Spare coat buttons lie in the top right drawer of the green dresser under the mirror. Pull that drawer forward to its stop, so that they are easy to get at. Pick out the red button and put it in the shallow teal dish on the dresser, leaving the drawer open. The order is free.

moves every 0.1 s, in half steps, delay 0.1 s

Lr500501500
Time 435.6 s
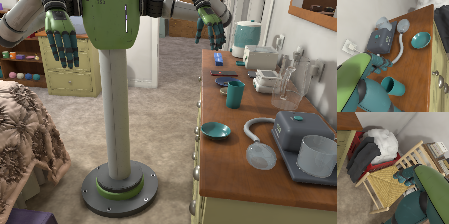C527 R426554439501600500547500412096t515488623i521606624m504606625r487607622l472604602e350551494 L537555505500600499454500589096t515512623i521394624m504394625r487393622l472396602e568542593

L496504497500502498500t500494501i500506501m500506500r500506500l500504502
L493512495501504494500t500489501i500511501m500512500r500512500l500509504
L486528488504510488500t500488501i500512501m500512500r500512500
L479546481505516483500t500487500i500512500m500512500r500512500
L471558475506520477500t500488500i500511500m500512500r500512500l501505503
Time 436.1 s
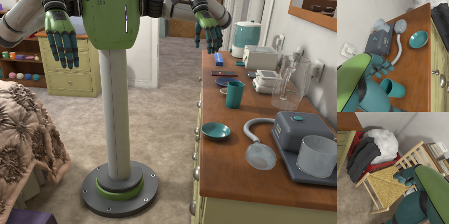C527 R426554439501600500547500412096t515488623i521606624m504606625r487607622l472604602e350551494 L534561502509600501460502592075t515498624i521409626m504408625r488408622l472404606e567544590

L467564475506524475500t500488500i500510500m500512500r500512500l501510503
L468566473506524473500t500489500i500511500m500512500r500511500l500512502
L468566473506524473500t500489500i500505500m500502500r500504500l500509501
L468568473506524473500t500501500i500501500m500501500r500501500l500502500
L468568473506524473500t500499500i500502500m500502500r500502500l500504500
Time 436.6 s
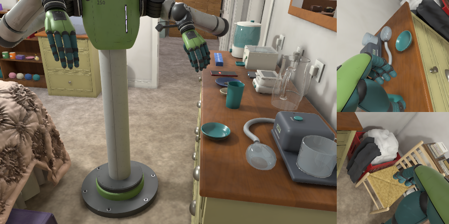C527 R426554439501600500547500412096t515488623i521606624m504606625r487607622l472604602e350551494 L526579495534594503483503598047t515483625i521421626m504420625r488421622l472417609e562552580

L468568473506524475500t501489498i500509499m500506499
L468568473506524475500t500498500i500502500m500502500l500502500e479522466
L467568475506524473500t500492499i500504500m500503500l500501500
L467568475506524473500t499505500i500497500m500499500
L468570473506524473500t500504500
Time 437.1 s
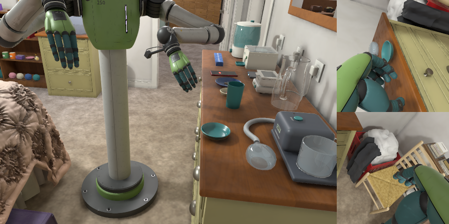C527 R426554439501600500547500412096t515488623i521606624m504606625r487607622l472604602e350551494 L518597487558582498506498600036t515477624i521427625m504425625r488423622l472421609e556560570

L469568475506524473500m500499500
L469570475506526473500
L470572473506526473500e470522469
L480576473506524475500e472520473
L490584470506524475500e471524479
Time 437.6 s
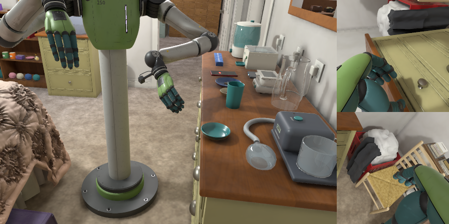C527 R426554439501600500547500412096t515488623i521606624m504606625r487607622l472604602e350551494 L512616479575565487527487596043t515482624i521424625m504424625r488423622l472421609e547566561

L511584471505520479500e478522488
L533576473504516484500
L540558480502510490500
L534534489
L521516495
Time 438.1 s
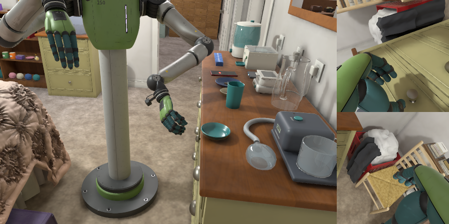C527 R426554439501600500547500412096t515488623i521606624m504606625r487607622l472604602e350551494 L518634473582554480536480591043t515482624i521424625m504424625r488423622l472421609e544571561

hold
L502500498
hold
hold
L504502499
L512506498
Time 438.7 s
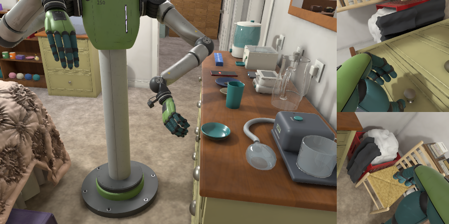C527 R426554439501600500547500412096t515488623i521606624m504606625r487607622l472604602e350551494 L520634472581555480536480591043t515482624i521424625m504424625r488423622l472421609e544571561

L525514496
L537522494
L546526493
L544528491r500501500l500501500
L534522491t500496500i500505500m500505500r500505500l500506500
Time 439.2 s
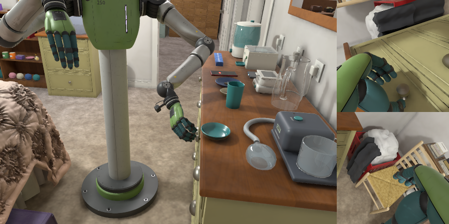C527 R426554439501600500547500412096t515488623i521606624m504606625r487607622l472604602e350551494 L530640470581555480536480591043t515482624i521424625m504424625r488423622l472421609e546572563

L523516495r500505500
L514510498t500496500i500505500m500505500r500505500l500505500
L510506498t500497500i500505500m500505500r500505500l500505500
L507502497t500497500i500504500m500505500r500505500l500505500
Lt500497500i500505500m500505500r500505500l500505500
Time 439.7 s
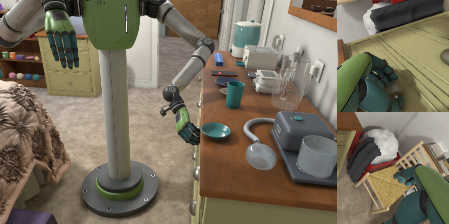C527 R426554439501600500547500412096t515488623i521606624m504606625r487607622l472604602e350551494 L534643469581555480536480591030t516477624i521432625m504432625r488432622l472430609e546572564

Lt499497500i500505500m500505500r500505500l500505500
Lt499497500i501500500m500505500r500505500l500505500
Lt500496500i500499500m500505500r500505500l500505500
Lt500496500m500505500r500506500l500505500
L502502500502500500500t500496500m500505500r500506500l501505500
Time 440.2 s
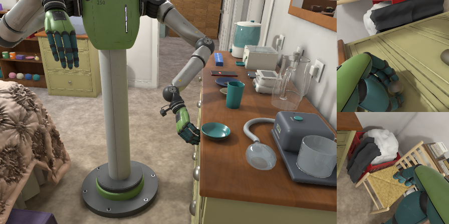C527 R426554439501600500547500412096t515488623i521606624m504606625r487607622l472604602e350551494 L534643469581555480536480591021t515472624i521433626m504440625r488437622l472438609e546572564

L504502501t500501500m500505500r500507499l501505500
Lm500505500r500507499l500505500
Lm500506500r500507499l500505500
Lm500507499r500507499l500504500
L506500503t501488498i500506499m500504498r500503499l500498500
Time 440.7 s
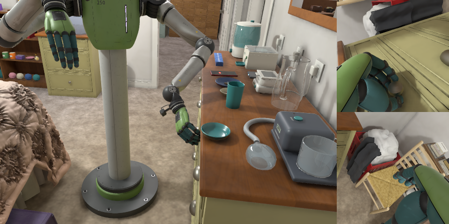C527 R426554439501600500547500412096t515488623i521606624m504606625r487607622l472604602e350551494 L533643469581555479537480591020t514474624i521433626m504445627r487442623l472446609e546572564

Lt503472491i499514496m501507495
L499500504t505459481i499521492m501511492
L490500502t506459480i499521492m501512493
L467500505t507460480i499522492m501513494r500505499l500501500
L438500509t507460480i499522491
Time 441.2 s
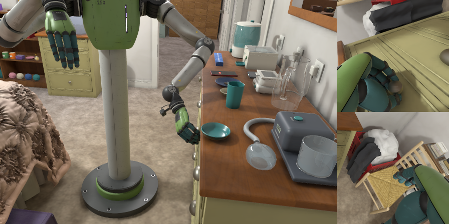C527 R427554439501600500547500412096t515488623i521606624m504606625r487607622l472604602e350551494 L532643470582554479537479591014t513469624i520435625m503445626r487440622l472443609e545573564

L411500513
L395500514m501513493
L386500515
L382500514
L384498515500498502500
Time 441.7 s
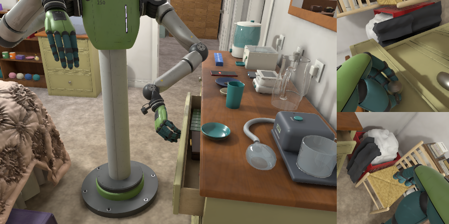C527 R426554439501600500547500412096t515488623i521606624m504606625r487607622l472604602e350551494 L506643473581554479537479591012t512469624i520435625m502447625r487440622l472444609e535580558

L384498515
L386498515500498500500
L384498515
L384498515
L386498515500498502500
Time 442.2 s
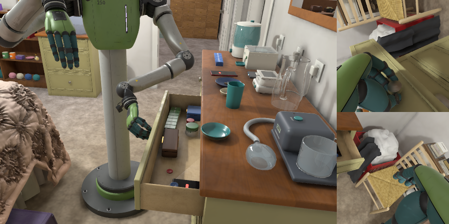C527 R426554439501600500547500412096t515488623i521606624m504606625r487607622l472604602e350551494 L477643477581554479537479590012t512468623i520435625m502447625r487440623l472444609e517588552

L390498515
L399498515
L419498512
L442498509
L461498506
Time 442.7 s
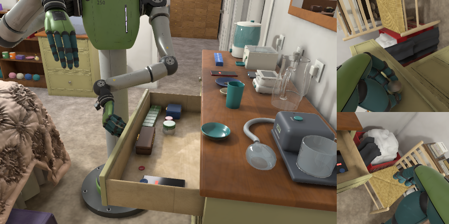C527 R426554439501600500547500412096t515488623i521606624m504606625r487607622l472604602e350551494 L455643480581554478538479590012t513468623i520435625m502447625r487440623l472444609e499592548

L469498505
L477498505
L479498505
L483498503
hold
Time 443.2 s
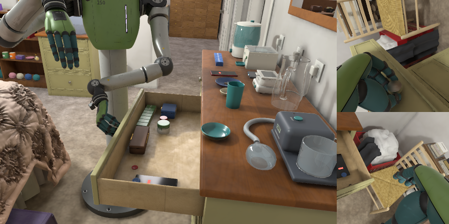C527 R426554439501600500547500412096t515488623i521606624m504606625r487607622l472604602e350551494 L451643480581554479537479590012t512468623i520435625m502447625r487441623l472444609e495593548

hold
Lt505471488i501517495m502508496r500504499
L487496504t501491498i500505499m501502499r500501500
L485496504t500501500i499499500m500499500r500499500l500499500
L485496504t500501500i499499500r500498500l500498500
L483496503t500501499i500499499m500499499r500497500l500497500
L483496503t501501500i500499500m500499499r500497500l500497500
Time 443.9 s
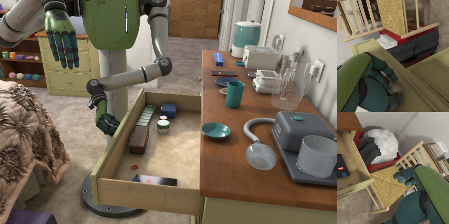C527 R426554439501600500547500412096t515488623i521606624m504606625r487607622l472604602e350551494 L450643480581554479536480591020t512472624i520432626m501443627r487438623l472442609e494593548

L477494507t501504500i500495500m500493499r500493499l500492500
L464490509t503509500i500488500m501483499r500487500l500487500
L448482512t503515500i501485500m503482498r500485499l500482500
L439476513t502511500m502485498l501486500
R500500500 L450480510i501496499m502492499r501494499l501490500
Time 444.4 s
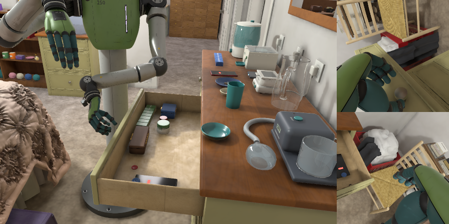C527 R426554439501600500547500412096t515488623i521606624m504606625r487607622l472604602e350551494 L439639483581555479537480591052t515486624i520417626m503422625r487422622l472423609e486593547

L467488507t500501500i501501499m501497500l500495500
L483494503i500503500
Li500503501
hold
Li500501500
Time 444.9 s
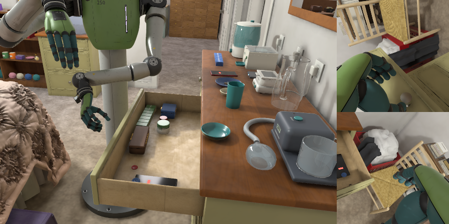C527 R426554439501600500547500412096t515488623i521606624m504606625r487607622l472604602e350551494 L434637484581555479537480591053t515487624i521420626m504419625r488419621l472418609e482593546

Lm500501501
Lt500502501i499496501m500505499r500501500
Lt500510501i498488501m500520489r500513496l501506500
Lt500518500i496481499m501532470r501531480l504525493
Lt500521498i495481497m502527461r502538456l506540474
Li497487497m502515464r502523453l505534455
Lr501507469l502515460
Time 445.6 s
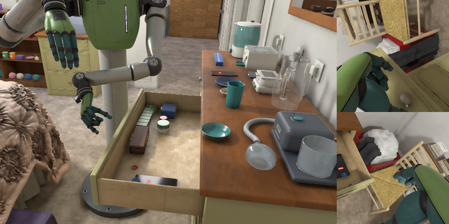C527 R426554439501600500547500412096t515488623i521606624m504606625r487607622l472604602e350551494 L434637484581555479537480591067t515507624i516398624m506454589r489458587l478454592e482593546

Ll501502481
Lt501501500m500500497r500500498
Lm500500499r500500499l501500498
L502494498t500489502i499512502r500500499l500499497
L507486493500502502500t500484501i499518499
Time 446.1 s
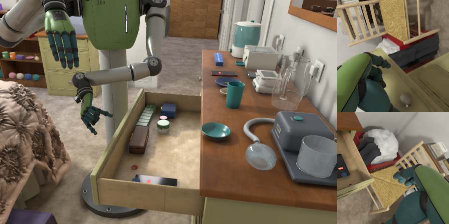C527 R426554439501600500547500412096t515488623i521606624m504606625r487607622l472604602e350551494 L434637483581555479537480591067t515509624i515397624m506456574r490460567l479461561e482592546

L513470482502502510500t500485498i500516495e526486486
L514450472503500519500t500490493i500512488
L521440459504498527500t500490486i501511485e542470476
L532446448505496531500t500490485i501511489e553460472
L542456440507496533500t501490489i501505495e556466480
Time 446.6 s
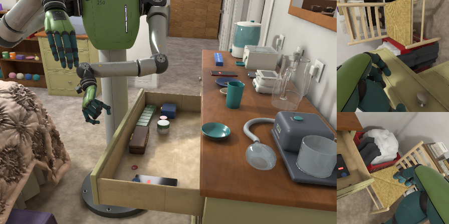C527 R426554439501600500547500412096t515488623i521606624m504606625r487607622l472604602e350551494 L439625475569570482540484590031t516487611i516424609m506456575r490460566l479461560e493586541

L549464435507498535500t501495495i501502499e556478492
L554476436507498535500t500497499i500503500e552484502
L561484435505496533500t500499500i500502500
L563492431505496533500t500494499i501506498m500500498r500500498l500500499
L566500429505498535500t500498500i500501500m500500499r500500499l501500500
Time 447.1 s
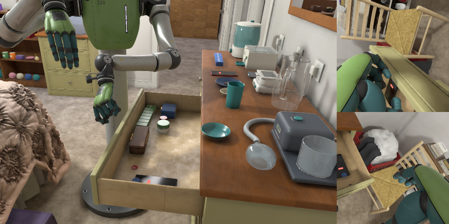C527 R426554439501600500547500412096t515488623i521606624m504606625r487607622l472604602e350551494 L453619457544589488541492591022t516480607i517429607m506456574r490460566l478461559e506581541

L568514430505498535500t501496499i501505499m500500499r500500499l501500499
L565530431505498533500t500501500i499498501m500500501r500500501l500500501
L560550440504498529500t500501500
L546568452503498523500
L535582467502498516500i500499500
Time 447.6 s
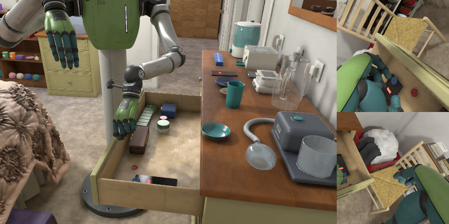C527 R426554439501600500547500412096t515488623i521606624m504606625r487607622l472604602e350551494 L469630440517598494540499592021t516478606i517428608m506456574r490460566l478461560e508580541

L519582481501500508500
L509570493
L502548498500500500500
L500528502
L500512502
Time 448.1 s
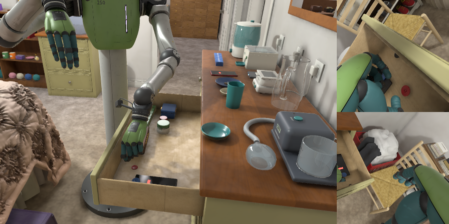C527 R426554439501600500547500412096t515488623i521606624m504606625r487607622l472604602e350551494 L472645437513599495540500592021t516478606i517428608m506456574r490460566l478461560e503582540

hold
hold
hold
L500504498
L502512498
L503522496
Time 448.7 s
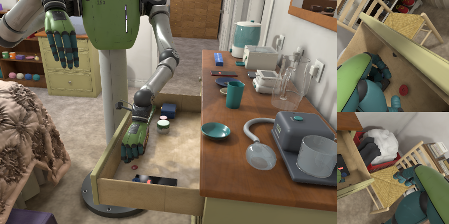C527 R426554439501600500547500412096t515488623i521606624m504606625r487607622l472604602e350551494 L472647437513599494540500592021t516478606i517428608m506456574r490460566l478461560e502582540

L505534495
L505534495
L505522497
L503512496
L503512496
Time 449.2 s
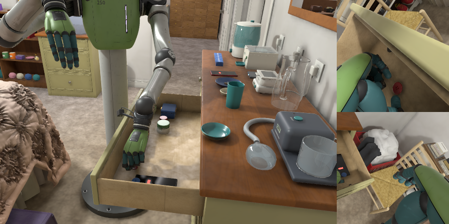C527 R426554439501600500547500412096t515488623i521606624m504606625r487607622l472604602e350551494 L473654436513599494540500592021t516478606i517428608m506456574r490460566l478461560e497581538

L502516498
L500516500
L500514500
hold
L502504500
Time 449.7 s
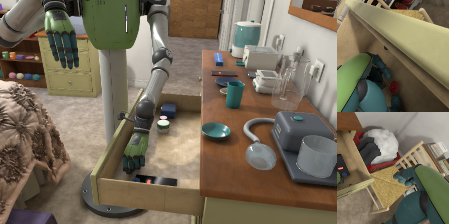C527 R426554439501600500547500412096t515488623i521606624m504606625r487607622l472604602e350551494 L473657435513599494540500592021t516478606i517429607m506456574r490460566l478461560e494581537

hold
Li499498501
hold
Li499498502
Lt501495500i500504501
Lt501489500i501510501
Lt500497500i500501500l501500499
Lt500498499i500502499m500500498r500500498l501500498
Lt501497498i501503498m500500497r500500497l501500497
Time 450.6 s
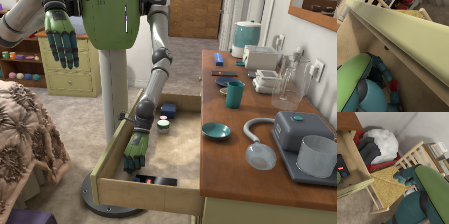C527 R426554439501600500547500412096t515488623i521606624m504606625r487607622l472604602e350551494 L474657435513599494540500592012t517472606i518434606m506456574r490460566l479461559e494581537

Lm500500497r500500497
Lt501496499i501504500m500500497r500500497l501500497
Lt500496499i500504500m500500497r500500497
Lm500500497r500500497l500500498
Lt500495499i500505499m500500497r500500497l500500498
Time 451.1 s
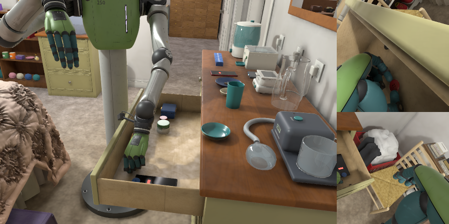C527 R426554439501600500547500412096t515488623i521606624m504606625r487607622l472604602e350551494 L474657435513599494540500592009t518470606i518436606m506456568r490460561l479461555e494581537

Lt500494498m500500497l500500498
L500496500i501506498m500500497r500499497l500499498
L500490502m500500497l500499498
L498482502
L498474502t501496499i501503500m500499498r500499499l500499499
